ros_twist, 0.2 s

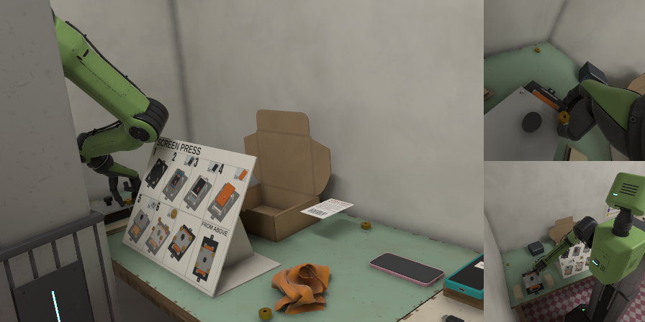R 256 -463 49, 0 -1 -100, -14 -99 1, 26, tips 12 27 123, 24 69 125, 6 67 124, -10 41 58. Base. Camera -1016 350 528, 66 -70 -26, -74 -66 -10

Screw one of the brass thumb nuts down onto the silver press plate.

twist: {linear: {x: 0.001, y: -0.001, z: 0.014}, angular: {x: 0.00, y: 0.00, z: 0.00}}
gripper: {position: 0.027}
thumb: {thumb_x: 0.000, thumb_y: 0.000, thumb_z: 0.000}
index: {index_x: 0.000, index_y: 0.000, index_z: 0.000}
middle: {middle_x: 0.000, middle_y: 0.000, middle_z: 0.000}
ring: {ring_x: 0.000, ring_y: 0.000, ring_z: 0.000}
cmd_vel: {linear: {x: 0.000, y: 0.000}, angular: {z: 0.00}}
